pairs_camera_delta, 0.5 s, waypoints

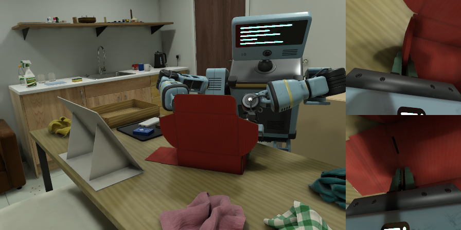R 48 167 1099, 5 96 26, 89 8 -45, 9. L 269 152 1008, -18 95 -25, -91 -6 41, 9. Base. Camera 475, -6 -96 -27

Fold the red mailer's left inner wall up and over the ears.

R: position x=+1 y=-41 z=+13 rotation rx=+0.6 ry=+0.0 rz=-0.6 grip=+10 | L: position x=-1 y=+5 z=-1 rotation rx=+0.1 ry=+0.1 rz=+0.3 grip=-4 | base forward=+0 left=+0 turn_left=+0.0
